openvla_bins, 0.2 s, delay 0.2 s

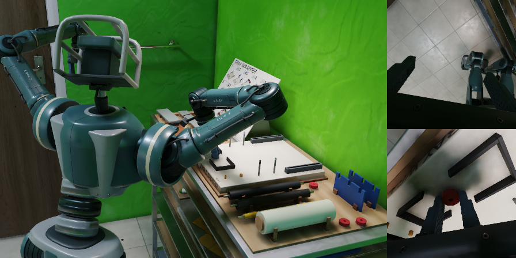R 79 86 1355, 28 91 32, 14 -37 92, 25. L -459 -205 1609, -3 93 37, 86 21 -46, 110. Base. Camera 640, 3 -93 -37

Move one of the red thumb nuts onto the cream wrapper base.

128 128 128 128 128 128 85 128 128 128 128 128 128 255 128 128 128
